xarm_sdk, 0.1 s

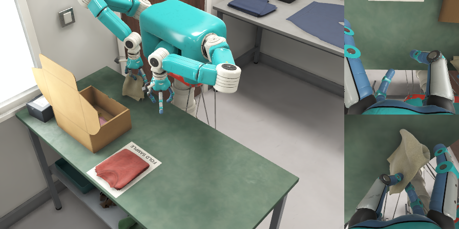R 252 -86 117, 1 0 -100, -100 -9 -1, 0, tips 0 -4 123, 75 0 121, 0 8 124, -75 0 122. L 357 242 211, 1 0 -100, 77 -64 1, 45, tips 0 29 123, 96 0 109, 0 -29 123, -94 0 111. Base. Camera 1192 1290 1257, -50 -58 -64, -74 67 -3
right.set_servo_cartesian([251.9, -85.5, 116.6, -179.7, -0.2, -84.7])
right.set_gripper_position(0)
right.move_thumb(0.0, -4.4, 122.8)
right.move_index(75.4, 0.0, 121.5)
right.move_middle(0.0, 7.7, 123.7)
right.move_ring(-75.5, 0.0, 121.7)
left.set_servo_cartesian([356.8, 241.8, 210.6, 179.6, -0.3, 49.9])
left.set_gripper_position(306)
left.move_thumb(0.0, 29.4, 122.9)
left.move_index(96.0, 0.0, 108.5)
left.move_middle(0.0, -29.3, 123.4)
left.move_ring(-93.8, 0.0, 110.7)
base.move(0.0, 0.0, 0.0)

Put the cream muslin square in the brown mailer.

right.set_servo_cartesian([267.2, -81.9, 136.3, -179.7, -0.3, -84.7])
right.move_thumb(0.0, 26.1, 94.4)
right.move_index(75.1, 0.0, 121.6)
right.move_middle(0.0, -34.3, 78.6)
right.move_ring(-76.0, 0.0, 121.4)
left.set_servo_cartesian([356.9, 241.8, 210.5, 179.6, -0.4, 49.9])
left.set_gripper_position(304)
left.move_thumb(0.0, 30.2, 122.8)
left.move_middle(0.0, -29.7, 123.2)
left.move_ring(-96.8, 0.0, 107.8)
base.move(0.2, 0.0, 0.0)
